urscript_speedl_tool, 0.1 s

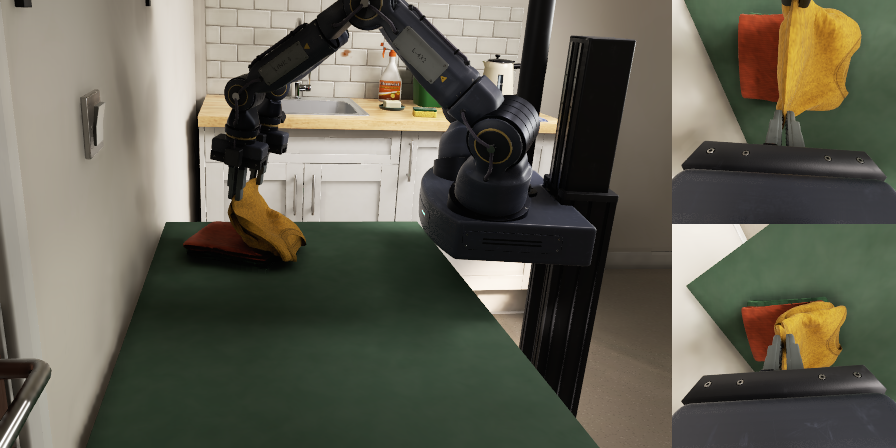R -172 387 1461, -14 99 -4, 97 13 -22, 6. L -201 387 1328, -11 99 9, 97 13 -21, 5. Base. Camera 551, 1 32 95, 100 -4 0

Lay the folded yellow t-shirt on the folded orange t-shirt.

speedl(in_tool([0.003, -0.054, 0.065, 0.00, 0.00, 0.00]), a=5) # right
rq_move(243) # right
speedl(in_tool([-0.004, -0.052, 0.064, -0.02, 0.01, 0.03]), a=5) # left
rq_move(255) # left
set_base([0.000, 0.000, 0.00])
